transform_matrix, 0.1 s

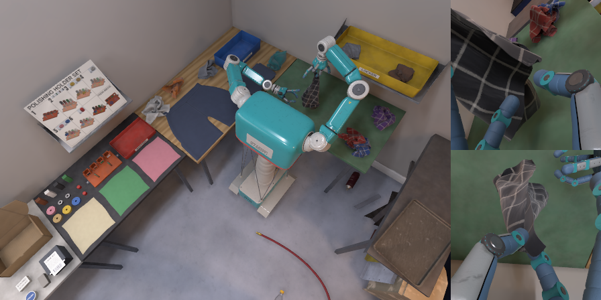R 396 -24 1195, 0 -1 -100, 65 76 -1, 0, tips 0 -6 124, 75 0 122, 0 6 124, -76 0 122. L 345 44 964, 21 -96 -18, -98 -21 -1, 24, tips 0 19 123, 94 0 111, 0 -18 123, -96 0 109. Base. Camera -709 -375 2350, 30 35 -89, 65 -76 -8
right matrix: -0.763 0.647 0.001 0.396 0.647 0.763 -0.013 -0.024 -0.009 -0.009 -1.000 1.195; gripper: 0.000; thumb: 0.000 -0.006 0.124; index: 0.075 0.000 0.122; middle: 0.000 0.006 0.124; ring: -0.076 0.000 0.122
left matrix: 0.030 -0.977 0.212 0.345 -0.181 -0.214 -0.960 0.044 0.983 -0.010 -0.183 0.964; gripper: 0.024; thumb: 0.000 0.019 0.123; index: 0.094 0.000 0.111; middle: 0.000 -0.018 0.123; ring: -0.096 0.000 0.109
base: 0.000 0.000 0.000

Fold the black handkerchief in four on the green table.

right thumb: 0.000 0.009 0.116; middle: 0.000 -0.013 0.112; ring: -0.075 0.000 0.122
left matrix: 0.030 -0.977 0.213 0.346 -0.181 -0.215 -0.960 0.034 0.983 -0.010 -0.184 0.964; index: 0.097 0.000 0.108
